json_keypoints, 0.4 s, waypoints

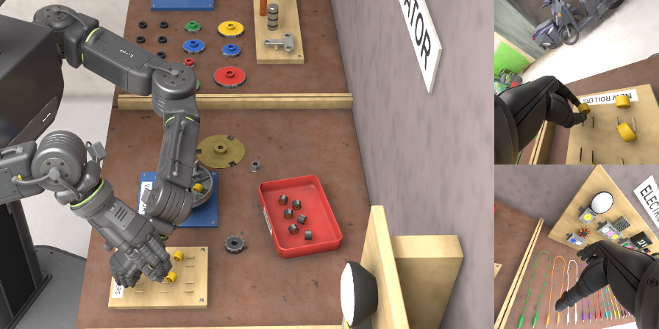R 561 -308 341, 0 0 -100, 100 0 0, 81, tips 13 -10 103, 18 89 104, 3 90 105, -11 90 102, -24 88 86. L 436 -167 43, 1 0 -100, 55 84 0, 4, tips 12 -27 104, 13 -50 105, 5 -37 59, -8 -34 53, -17 -33 47. Base. Camera 979 -905 1235, -27 66 -70, 92 39 1
{"right": {"points": [561.3, -308.2, 461.5, 510.7, -308.1, 341.6, 611.3, -308.2, 341.3], "thumb": [12.5, -10.4, 103.3], "index": [17.7, 89.0, 104.3], "middle": [3.3, 89.6, 105.3], "ring": [-10.5, 89.9, 102.2], "little": [-23.7, 87.8, 85.8]}, "left": {"points": [435.2, -166.7, 163.2, 442.3, -156.6, 43.2, 429.3, -176.5, 43.1], "thumb": [12.3, -26.8, 104.3], "index": [13.2, -49.5, 105.1], "middle": [5.2, -36.8, 58.6], "ring": [-8.3, -34.1, 52.6], "little": [-17.4, -33.0, 47.2]}, "base": [0.0, 0.0, 0.000]}

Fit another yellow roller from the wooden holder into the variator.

{"right": {"points": [561.1, -307.7, 461.6, 510.6, -307.8, 341.7, 611.2, -307.8, 341.5]}, "left": {"points": [417.1, -98.4, 226.7, 429.5, -93.6, 107.0, 420.5, -111.4, 107.1], "thumb": [13.4, -38.8, 100.9], "index": [14.9, -38.7, 101.3], "middle": [5.2, -36.7, 55.4], "ring": [-8.3, -34.1, 50.2], "little": [-17.5, -33.2, 44.9]}, "base": [-0.4, -0.1, 0.001]}
